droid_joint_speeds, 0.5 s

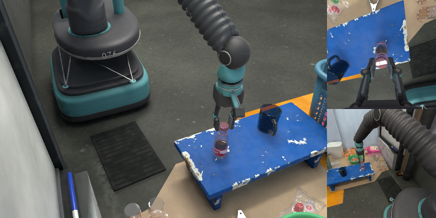R joints -22 60 67 0 53 -145, 717 268 261, 0 0 -100, -22 -98 0, 29. Torso joints 64. Camera 1245 -101 836, -73 25 -63, 35 93 -3

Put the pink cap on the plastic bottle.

[0.00, 0.03, -0.01, 0.00, -0.03, 0.00, 1.00, 0.000]
